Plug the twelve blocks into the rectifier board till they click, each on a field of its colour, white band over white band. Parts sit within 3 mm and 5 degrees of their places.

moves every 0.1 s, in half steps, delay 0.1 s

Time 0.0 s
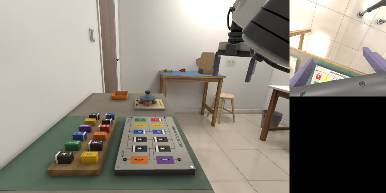C517 R583523389502600507558505418110e550491305

hold
B501498500
B502494499
B504487498
B506480498
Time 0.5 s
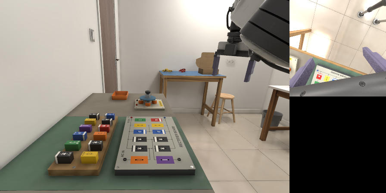C517 R582523391502600507557505418110e550491306

B509474497
B510469496
B512465496
B513461496
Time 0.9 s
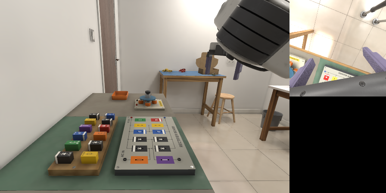C517 R578523403502600507557505418110e546491317

B514458495
B514457494
B514457495
B514457495
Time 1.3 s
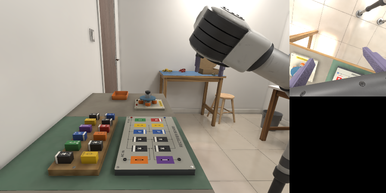C517 R573523421502600507555505417110e539491335

B513459495
B512461495
B511465496
B510470497
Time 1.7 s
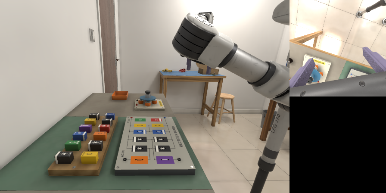C517 R567523439502600507554505416110e532491354

B509475497
B507481497
B504488498
B501494499
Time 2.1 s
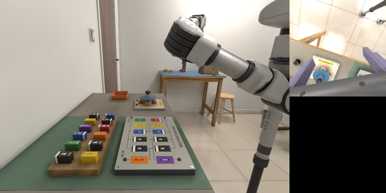C517 R564523449502600507554505416110e528491366

hold
hold
hold
hold
hold
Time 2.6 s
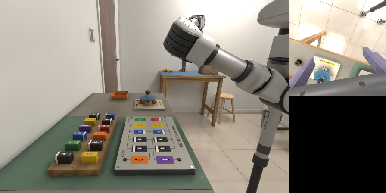C517 R564523450502600507554505416110e528491368

R480502489499482502460
R458504476499464504460
R435506462500450508460
R422508451501444510500
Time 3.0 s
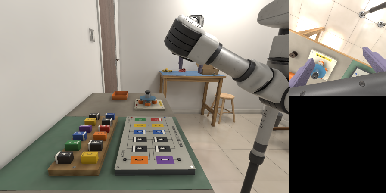C517 R559524447499600507566506425106e528490364

R410510444501440510460
R405510441503440510460
R403510442503440510467e509500427
R403510442505440511500e499524438
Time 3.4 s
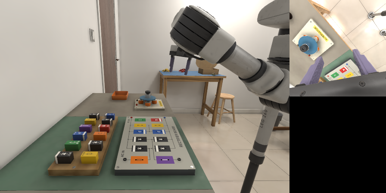C517 R541526436489599505591512460060e530488348

R401510443507440510500e498528442
R400510441507440510500e508516440
R402510440510440512500
R405510441510442512500
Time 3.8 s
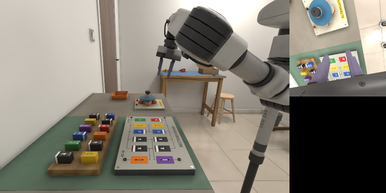C517 R521528423481598503598519502037e531491335

R403510442512442513500
R403510442514442513500
R403512442516442512500
R403512442516442512500
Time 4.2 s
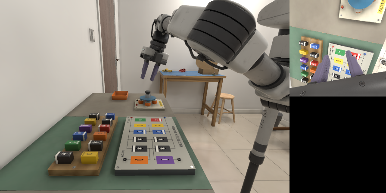C517 R503530413472596502589525539037e535492325

R403512442518444514500
R405510441518444514500
R405512441521444515500
R405512441523444514500e502522477
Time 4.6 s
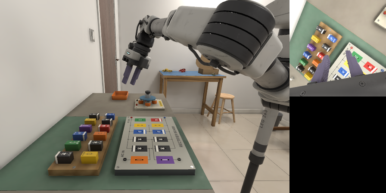C517 R484532401463593501563524574037e537494318

R405514441523446514500e498528480
R405514443525446514500
R413514448525446516500
R423514453525450514500
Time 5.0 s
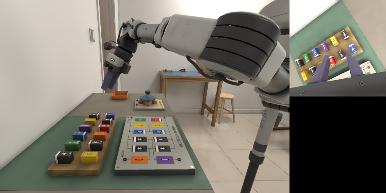C517 R462535387454589499522513597037e537499314

R448518469520462511500
R470522483515474508500
R490514494508486506500
hold
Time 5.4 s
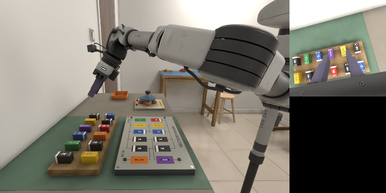C517 R452539381448585498496500600037e537503312

hold
hold
R491524505
R484550509499502498500
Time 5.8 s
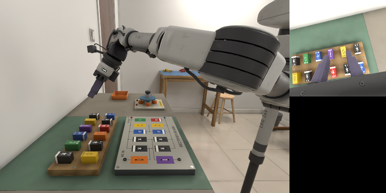C517 R452539381447585498495500600037e537503312

R478570510
R478574510500502500500
R480578512500502500500
R482578511
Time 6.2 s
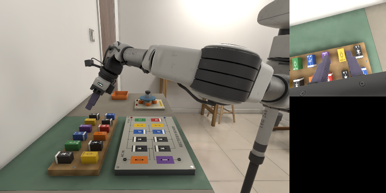C517 R447554383448585498496500600037e534509314

R487568506
R496554501500502500500
R500540500
R502532499
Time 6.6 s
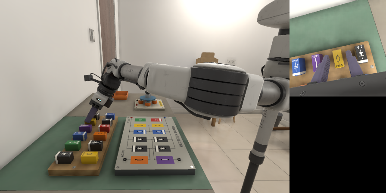C517 R445567384448586499498500600037e532516315

R500518500
hold
hold
R501500502501500498463
hold
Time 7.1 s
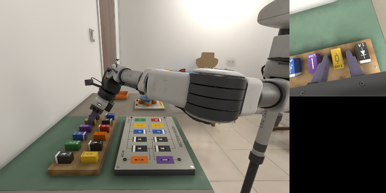C517 R445570384448585499498500600037e531518314

R500500500
hold
hold
hold
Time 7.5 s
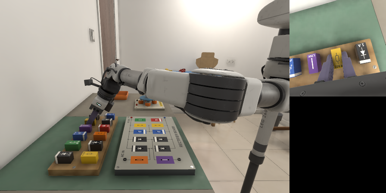C517 R445570384449586499498500600019e531518315

R500496500
R500478500
R502458499
R512444499
R529444500
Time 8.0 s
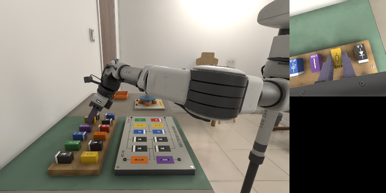C517 R446566384449586499498500600019e532516315

R554456501
R579472499
R589488500
R593496499500500500500
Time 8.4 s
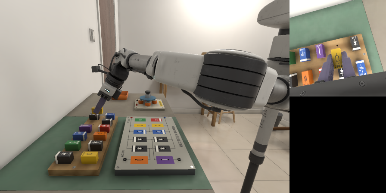C517 R456557384449586499498500600019e536511310

R594500501
R594500501
R594502501
R591504499500500500500
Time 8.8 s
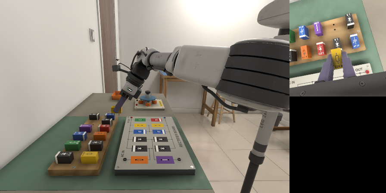C517 R475556385448586499498500600019e542508303

R587512501
R575522502
R550532501
R523534500
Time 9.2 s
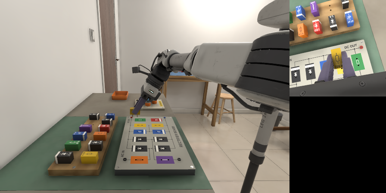C517 R493558385448585499498500600019e546507299

R506522500
R502510501
hold
hold
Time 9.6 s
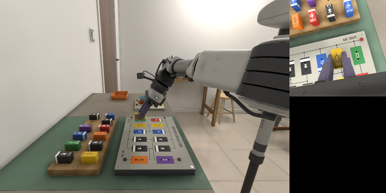C517 R496563385448586499498500600019e546508298

R499506498
R501514498
R501518498
R502516499
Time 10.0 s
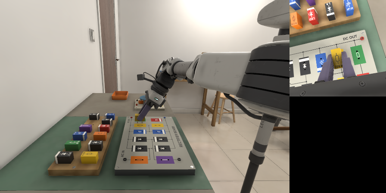C517 R496565385448586499498500600019e546509298

R500516500
R500520500
R500526500
R502530499499500498500
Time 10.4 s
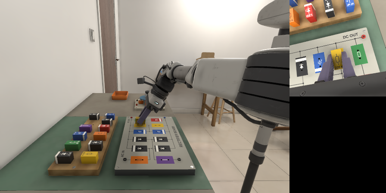C517 R496568385448585499498500600019e546511298

R502534499500500494500
R502544499
R502544499
R502542499
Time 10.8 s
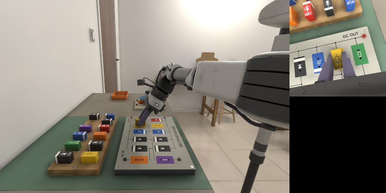C517 R496569385448585499498500600019e545512298

R502524499499500496500
R500506500499500498500
R500502500
R500502500500500500500
